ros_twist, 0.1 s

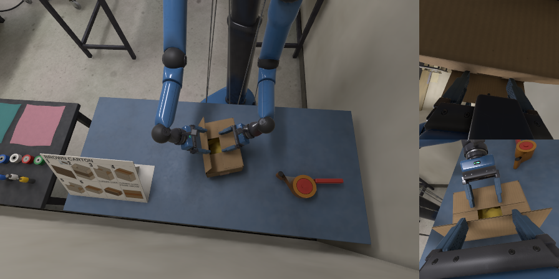R 543 119 196, -41 56 -72, 80 60 0, 94. L 483 183 122, 50 -67 -55, 80 60 0, 81. Base. Camera 782 330 1067, -28 -21 -94, -47 88 -6

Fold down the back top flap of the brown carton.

right_twist: {linear: {x: -0.012, y: 0.017, z: -0.016}, angular: {x: 0.00, y: 0.00, z: 0.00}}
right_gripper: {position: 0.094}
left_twist: {linear: {x: 0.000, y: 0.000, z: 0.000}, angular: {x: 0.00, y: 0.00, z: 0.00}}
left_gripper: {position: 0.081}
cmd_vel: {linear: {x: 0.000, y: 0.000}, angular: {z: 0.00}}
